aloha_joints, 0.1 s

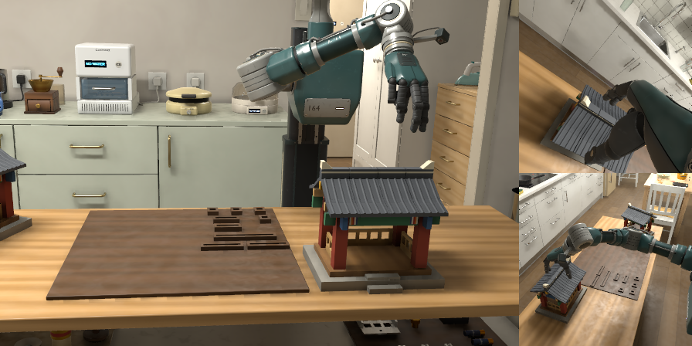R joints 91 10 -65 79 51 -98 58, 633 65 298, 1 -1 -100, 100 -1 1, 87, tips 15 -4 125, 24 98 126, 7 98 126, -10 40 66, -21 39 60. Torso joints 644. Base. Camera 1747 -368 480, -96 11 -25, 11 99 3
[1.596, 0.180, -1.140, 1.382, 0.894, -1.712, 1.013, 0.91, 0.015, -0.004, 0.125, 0.024, 0.098, 0.126, 0.007, 0.098, 0.126, -0.010, 0.040, 0.066, -0.021, 0.039, 0.060, 0.644, 0.000, 0.000, 0.000]

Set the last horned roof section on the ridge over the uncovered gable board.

[1.639, 0.245, -1.169, 1.561, 0.987, -1.786, 1.133, 1.00, 0.015, -0.012, 0.123, 0.024, 0.105, 0.125, 0.007, 0.106, 0.125, -0.010, 0.040, 0.066, -0.021, 0.039, 0.060, 0.643, 0.000, 0.000, 0.000]
